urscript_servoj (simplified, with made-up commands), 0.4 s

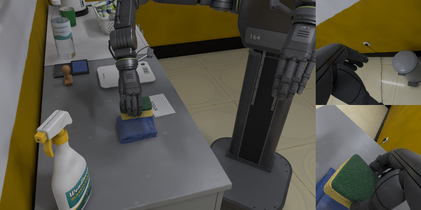R joints 105 68 -118 100 104 -39 -18, 531 -297 96, 0 0 -100, 75 66 1, 51, tips 14 8 105, 18 71 105, 3 71 106, -10 68 102, -23 68 92. L joints 133 30 -116 104 90 -67 72, 537 80 304, 0 0 -100, -100 0 0, 81, tips 13 10 103, 18 -89 104, 3 -90 105, -11 -90 102, -24 -88 86. Torso joints 666. Camera 1116 107 622, -70 -39 -59, -49 87 0
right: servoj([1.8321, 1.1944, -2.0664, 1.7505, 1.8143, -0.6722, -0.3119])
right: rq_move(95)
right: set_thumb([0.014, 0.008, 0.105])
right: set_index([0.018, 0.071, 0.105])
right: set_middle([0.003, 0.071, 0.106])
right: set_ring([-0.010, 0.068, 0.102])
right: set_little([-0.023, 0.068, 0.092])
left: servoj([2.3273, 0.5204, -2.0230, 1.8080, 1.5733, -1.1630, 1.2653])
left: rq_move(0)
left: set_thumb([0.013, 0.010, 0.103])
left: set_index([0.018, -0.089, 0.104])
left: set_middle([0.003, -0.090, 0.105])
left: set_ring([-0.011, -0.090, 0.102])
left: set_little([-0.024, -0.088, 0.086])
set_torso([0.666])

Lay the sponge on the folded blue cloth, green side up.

right: servoj([1.7669, 1.2139, -2.0547, 1.7241, 1.8652, -0.6478, -0.4330])
right: rq_move(143)
right: set_thumb([0.012, 0.013, 0.105])
right: set_index([0.018, 0.069, 0.105])
right: set_middle([0.004, 0.071, 0.105])
right: set_ring([-0.011, 0.067, 0.102])
